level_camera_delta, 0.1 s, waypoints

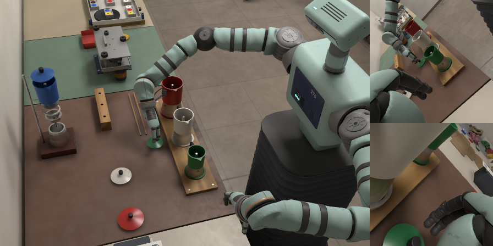R -73 1125 1060, 0 100 0, 28 0 -96, 33, tips 13 17 104, 18 62 105, 3 62 105. L 179 919 574, 0 100 0, 35 0 -94, 81, tips 12 7 104, 17 -86 105, 4 -87 106. Base. Camera 1177, 3 70 71, 100 -4 0

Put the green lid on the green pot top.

R500520500500500500501t500500500i500500500m500500500 L500500500t500500500i500500500m500500500 B500500500
